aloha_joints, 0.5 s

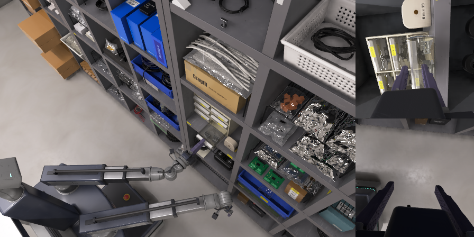R joints 37 100 118 0 -90 -37, 545 -540 641, 0 0 -100, 0 -100 0, 80. L joints -47 92 100 -90 -45 0, 694 -268 879, 100 -3 0, 0 0 -100, 26. Torso joints 390. Camera 269 -669 2165, 30 41 -86, 69 -71 -10
[-0.815, 0.092, 0.100, -1.573, -0.788, 0.001, 0.32, 0.641, 0.100, 0.118, 0.000, -1.572, -0.641, 1.00, 0.390]

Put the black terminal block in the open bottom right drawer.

[-0.839, 0.085, 0.093, -1.575, -0.812, 0.001, 0.49, 0.641, 0.100, 0.118, 0.000, -1.572, -0.641, 1.00, 0.390]
